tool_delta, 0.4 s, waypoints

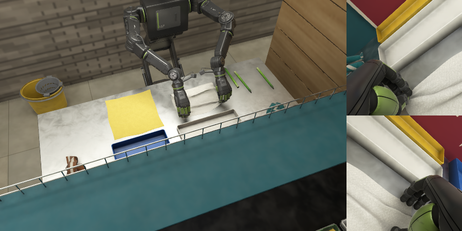R 37 1280 1093, 0 100 0, 34 0 -94, 46, tips 15 16 124, 21 77 125, 4 78 126, -13 77 122, -28 79 109. L 244 1271 1165, 1 100 -3, -34 3 94, 0, tips 15 -50 119, 21 -55 125, 4 -54 124, -13 -52 122, -27 -54 109. Base. Camera 2164, -2 77 64, 100 2 0

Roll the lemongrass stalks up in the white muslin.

R499502508499500500500t500500500i500500500m500500500r500499500l500500500 L500499500499500501500t504486493i499512495m500504499r500499500l499499500 B500500500
